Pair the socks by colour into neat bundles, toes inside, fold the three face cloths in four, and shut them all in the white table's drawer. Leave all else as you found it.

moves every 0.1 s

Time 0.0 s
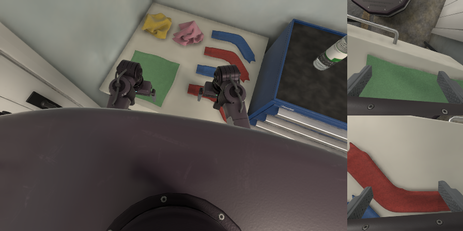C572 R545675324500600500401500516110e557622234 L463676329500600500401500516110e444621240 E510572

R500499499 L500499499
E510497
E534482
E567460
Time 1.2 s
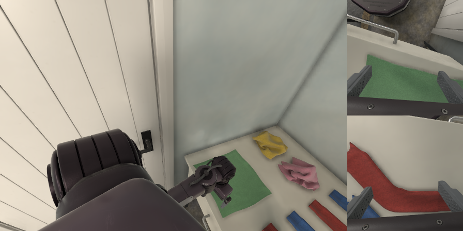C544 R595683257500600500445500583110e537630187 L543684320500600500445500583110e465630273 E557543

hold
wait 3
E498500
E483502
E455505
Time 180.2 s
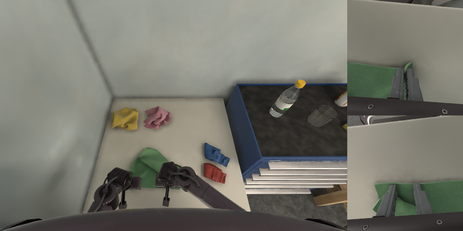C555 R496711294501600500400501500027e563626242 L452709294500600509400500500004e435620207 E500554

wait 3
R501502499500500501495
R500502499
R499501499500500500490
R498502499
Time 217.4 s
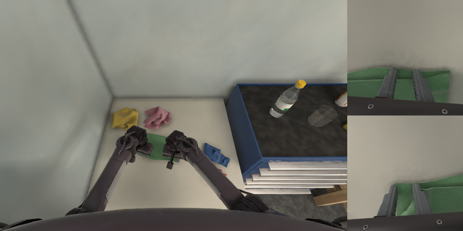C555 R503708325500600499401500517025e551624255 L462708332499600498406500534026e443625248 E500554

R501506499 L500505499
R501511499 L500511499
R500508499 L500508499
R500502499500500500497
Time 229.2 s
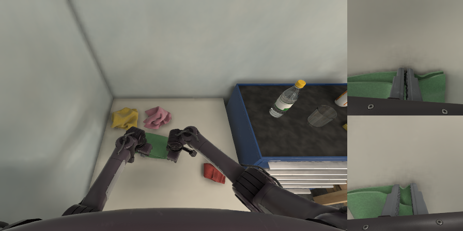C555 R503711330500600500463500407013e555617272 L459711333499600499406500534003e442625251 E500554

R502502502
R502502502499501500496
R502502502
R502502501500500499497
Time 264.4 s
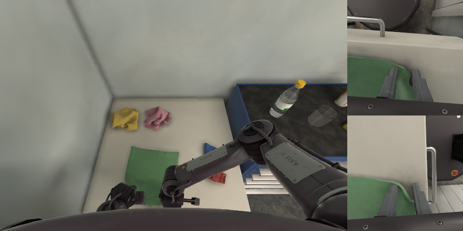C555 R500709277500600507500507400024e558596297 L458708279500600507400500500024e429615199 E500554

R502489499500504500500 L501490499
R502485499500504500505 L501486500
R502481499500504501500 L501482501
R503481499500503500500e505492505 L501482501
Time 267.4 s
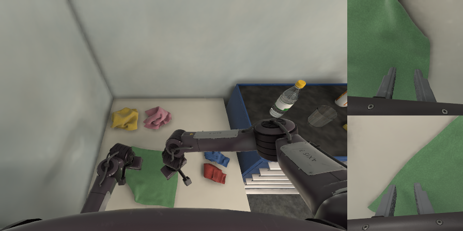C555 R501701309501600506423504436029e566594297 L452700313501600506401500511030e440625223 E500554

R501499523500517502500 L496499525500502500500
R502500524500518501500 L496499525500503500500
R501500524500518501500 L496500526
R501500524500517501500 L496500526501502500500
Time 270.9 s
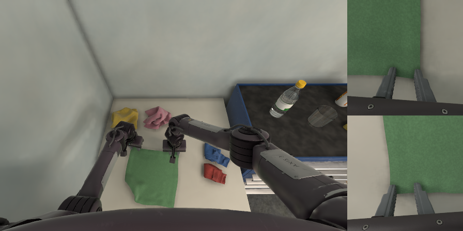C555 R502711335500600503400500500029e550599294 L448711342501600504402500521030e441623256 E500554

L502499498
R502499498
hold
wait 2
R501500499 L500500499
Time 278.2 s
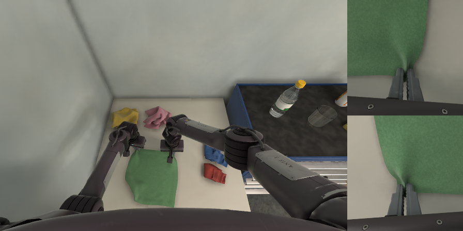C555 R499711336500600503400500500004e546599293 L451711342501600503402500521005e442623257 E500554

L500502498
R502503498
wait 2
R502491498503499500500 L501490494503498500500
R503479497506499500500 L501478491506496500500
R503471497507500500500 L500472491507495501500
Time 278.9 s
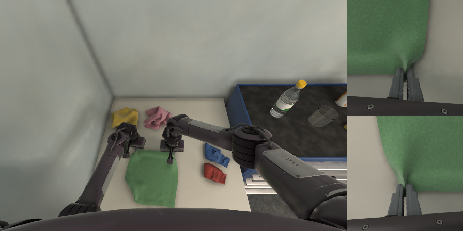C555 R499707335500600508400500499004e554598294 L452707340501600507402500518005e442625249 E500554

R502469497506500500500 L501470492506495501500
R502470499505500500500 L501470494506496500500
R501471501505500500500e514489506 L500471496506497499500
R501471501505500500500 L500471497505497500500
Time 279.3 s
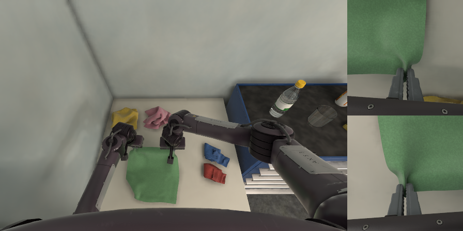C555 R499694335499599517400499500004e564595297 L451694338500599517401498512005e440626240 E500554

R502471501505500499500 L501471497504498500500
R501470500505500499500 L501470497505498500500
R501469500505499500500 L501469497505497499500
R501470500505500500500 L501470497505497499500
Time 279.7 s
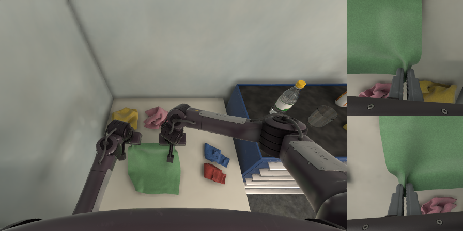C555 R500681335500597524400500499004e569592298 L452681337500597524400498508005e441626234 E500554

R501471500505500500500e506490506 L501471498505498500500
R501472500504500500500 L501472500505498500500
R501472501504500500500 L501472500504498500500
R501472503504500500500 L501472502504498500500
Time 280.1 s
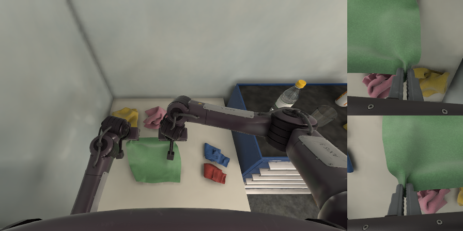C555 R500668336500595531400500499004e572588300 L452668337500595531400498504005e440626231 E500554

R501473505504500500500 L500473504504499499500
R501473508504500499500 L501473507504499499500
R501474511503500499500 L501474510503498500500
R500474514503500500500e499482508 L500474514503498500500
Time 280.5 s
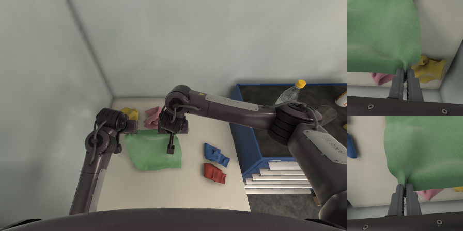C555 R500656340500593536400500499004e572583303 L452656341500593536400499502005e441626233 E500554

R500475517504500500500e499474511 L500474516503499500500
R501475519504500500500e499475510 L501475517504499500500
R501475520503500500500e499475509 L501475519504499500500
R501475521503500500500e498476508 L501475520504499499500
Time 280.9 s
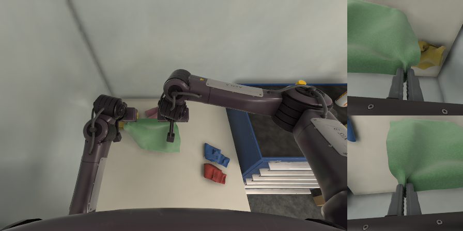C555 R500645349500591541400500500004e572573306 L452645349499591541400499500005e442626241 E500554

R501477520503500500500 L501478519503499499500
R501486512502500500500 L501486512502499500500
hold
R500498499
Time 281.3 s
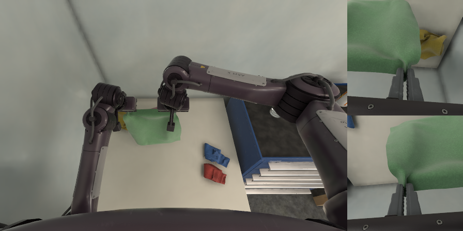C555 R500639354500590543400500500004e571568307 L452639354499590544400500499005e443625247 E500554

hold
hold
hold
hold
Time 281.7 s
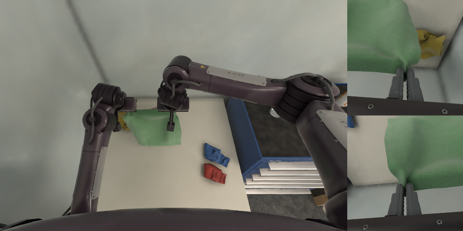C555 R500639355500590544400500500004e571568308 L452639354499590544400500499005e443626247 E500554

hold
hold
hold
hold
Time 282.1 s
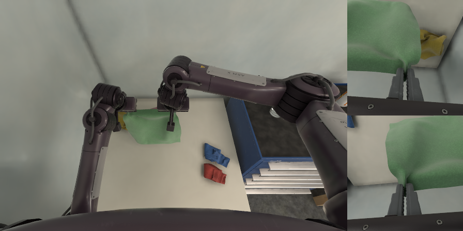C555 R500639355500590544400500500004e571568308 L452639354499590544400500499005e443626247 E500554

hold
hold
hold
hold
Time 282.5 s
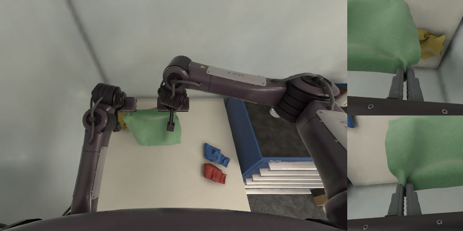C555 R500639355500590544400500500004e571568308 L452639354499590544400500499005e443626247 E500554

hold
hold
hold
hold
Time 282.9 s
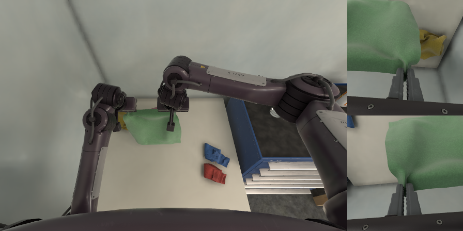C555 R500639355500590544400500500004e571568308 L452639354499590544400500499005e443626247 E500554

hold
hold
hold
hold
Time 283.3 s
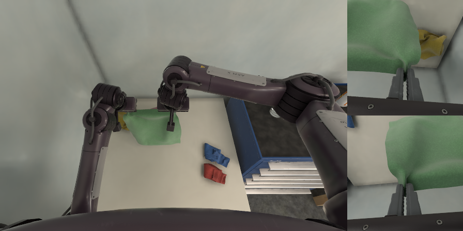C555 R500639355500590544400500500004e571568308 L452639354499590544400500499005e443626247 E500554

hold
hold
hold
hold
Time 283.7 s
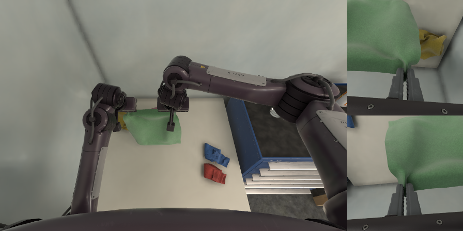C555 R500639355500590544400500500004e571568308 L452639354499590544400500499005e443626247 E500554

hold
hold
hold
hold
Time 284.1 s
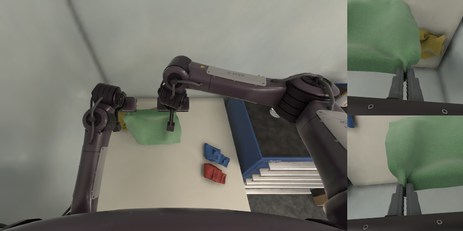C555 R500639355500590544400500500004e571568308 L452639354499590544400500499005e443626247 E500554

hold
hold
hold
hold
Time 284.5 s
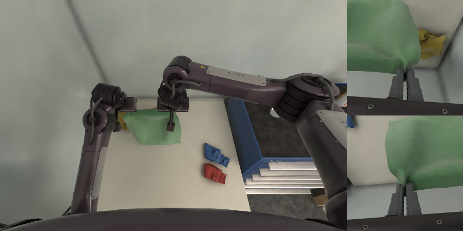C555 R500639355500590544400500500004e571568308 L452639354499590544400500499005e443626247 E500554

R501509501 L500509501499500500500
R501519503498500500500 L500519503498500500500
R500522502497500500500 L500522502497500500500
R500520498497499500500 L500519499497500500500
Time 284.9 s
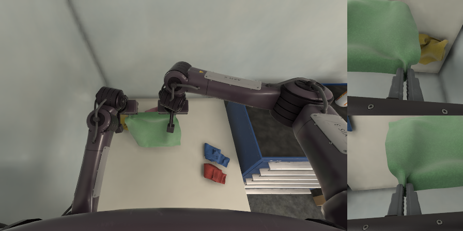C555 R500647356500591541400500500004e570571307 L452647355499591541400500499005e443625247 E500554

R501516490497499500500 L500516491497500500500
R501514483497500500500 L501514484497500500500
R501513479497500500500 L501513479497500500500
R501513478497500500500 L500513477497500500500
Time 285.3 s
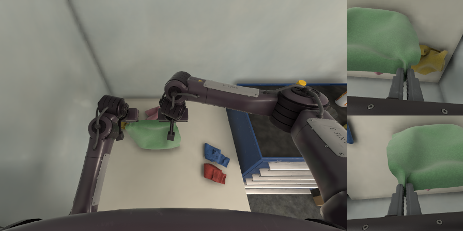C555 R500654349500593536400500499004e571575306 L452653349500593536400500499005e443626243 E500554

R501514479496500500500 L500514479496500500500
R500515482496500500500e500505498 L500515482496500500500
R500517483496500500500 L501516484496500500500
R500516484496500500500 L500517484496500500500
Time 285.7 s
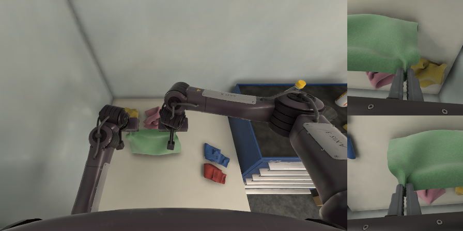C555 R500661341500595531400501499004e571578305 L452661341500595531400500499005e442626236 E500554

R501516484496500501500 L500517484496500500500
R501516483496500501500 L501516483496500500500
R501516483496500500500 L501516484496500500500
R501517484496500500500 L500516484496500500500
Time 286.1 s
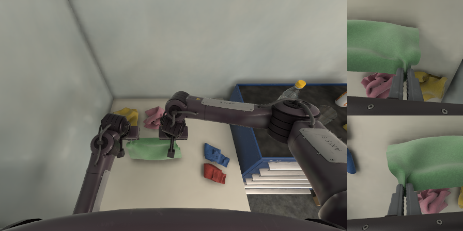C555 R500669335500597525400500499004e571582303 L452668335500597525400500500005e442626232 E500554

R500516484496500500500 L500516484496500500500
R500516483496500500500 L500516483496500500500
R500515483496500500500 L500516483496500500500
R501516483496500500500 L500516483496500501500
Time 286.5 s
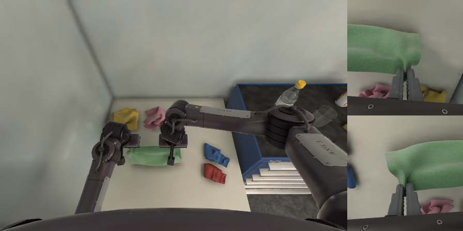C555 R500676328500598519400500500004e570586301 L452676328500598519400500500005e442626227 E500554

R501516483496499500500 L501515483496499501500
R501515484496499500500e498505498 L501514484496499500500
R500508490 L500509490
hold
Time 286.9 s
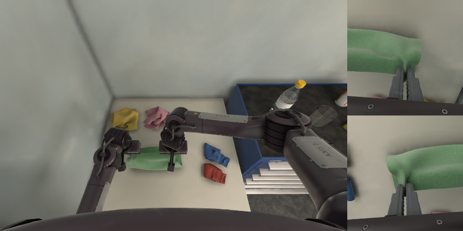C555 R500681323500599514400500499004e570589300 L452681323500599514400500499005e442626225 E500554

hold
hold
L501499499
hold
R501499499
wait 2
R501505492499500500500 L500505492499500500500
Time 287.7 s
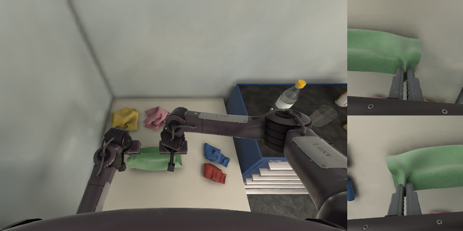C555 R500681323500599514400500499004e570589300 L453681323500599514400500499005e442626225 E500554

R501511485498500500500 L499511485498500500500
R500513485498500500500 L499513485498500500500
R500512490498500500500 L499512490498500500500
R501512497498500500500 L500512497498500500500
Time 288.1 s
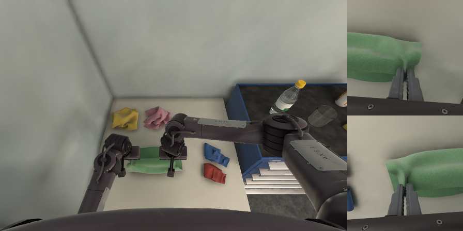C555 R500686318500599511400500499004e569592299 L452686318500599511400500499005e442625222 E500554

R501511504 L501511504
R500510510498500501500 L500510510499500500500
R500510513 L500509514498500500500
R501509515499500500500 L500509515
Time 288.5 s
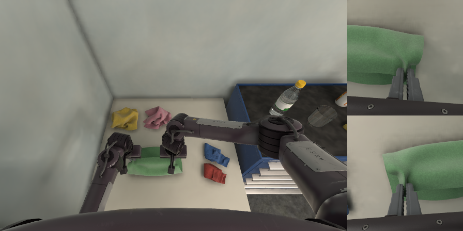C555 R500691322500600508400500499004e567593298 L452691322500600509400500499005e442626227 E500554

R501509515499500500500 L500509515499500500500
R500509514499500500500 L500509514499500500500
R501510512499500500500 L500510512499500501500
R501511511499500500500 L500510511499500501500
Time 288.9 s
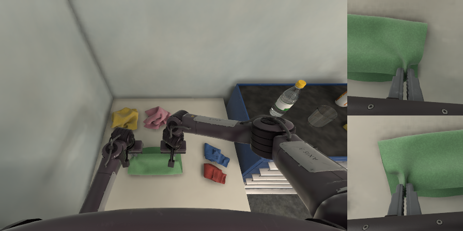C555 R500696328500600506400500499004e562593298 L452696328500600507400500499005e443627235 E500554

R501511511499500500500 L500510511499500500500
R500510511499500500500 L501510511499500500500
R501511511499500500500 L501511511499500500500
R501511511 L500511511499500500500
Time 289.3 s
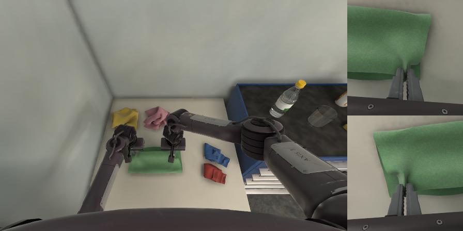C555 R500701334500600504400500500004e556594298 L452701333500600505400500499005e443626242 E500554

R500511511499499500500 L500511511
R501511511 L500511511
R501511510 L500511511
R501512510 L500511510
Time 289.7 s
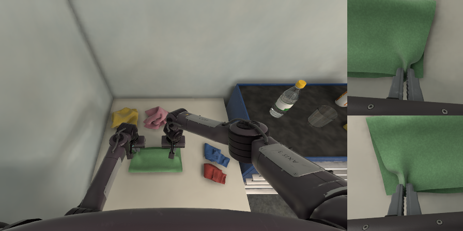C555 R500707339500600503400500499004e547595296 L452707339500600504400500499005e444625250 E500554

R501511509 L500510509
R501505505 L500506505
R501500501
L501499499
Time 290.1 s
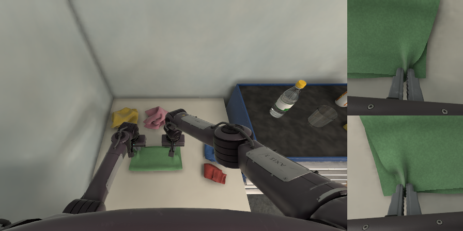C555 R500710342500600503400500499004e539596293 L452710342500600504400500499005e444624254 E500554

hold
hold
R502500498 L500501500
R502501498 L500502499
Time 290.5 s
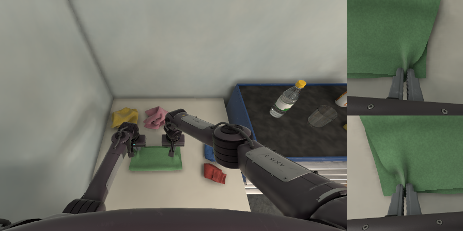C555 R500710342500600503400500499004e538596293 L452710342500600504400500499005e444624254 E500554

R502500498 L501500499
hold
R502499498
R502499498501501500510 L500500499500500500507
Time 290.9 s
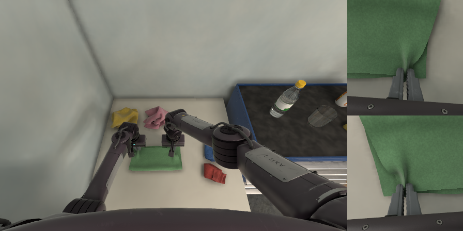C555 R500710342500600503400500499004e538596293 L452710342500600504400500499005e444624255 E500554

R503499498501500500509
R504499498500500500513 L499500499500500500511
R505499498 L498500499
R505499498500500500513 L497499499500500500515
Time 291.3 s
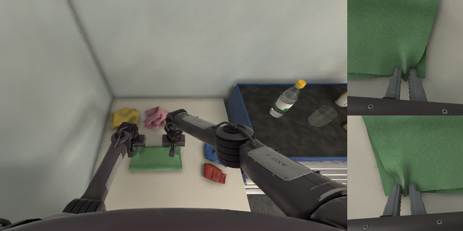C555 R501710342500600504400500499013e540596294 L451710342500600504400500499016e444624254 E500554

R504499498 L498499499
R504499498500500500513 L498500498500500500504
R503499497 L498500498
R504499498500500500505 L498500499500500501505
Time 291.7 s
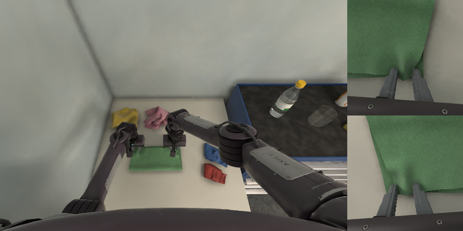C555 R502710342500600503400500499026e542596294 L450710342500600504400500499024e443624254 E500554

R504500498 L497499499
R504499498500500500504 L498499499500500500504
R505499498 L498500499
L499500499
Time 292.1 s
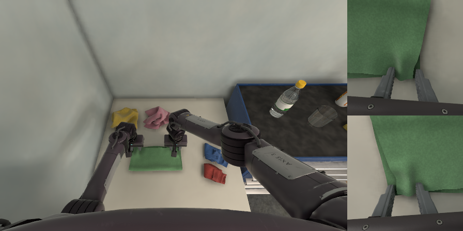C555 R503710342500600503400500499035e544596295 L449710342500600504400500500034e443624254 E500554

R503500498 L499499499500500500497
hold
L500500499500500500509
hold
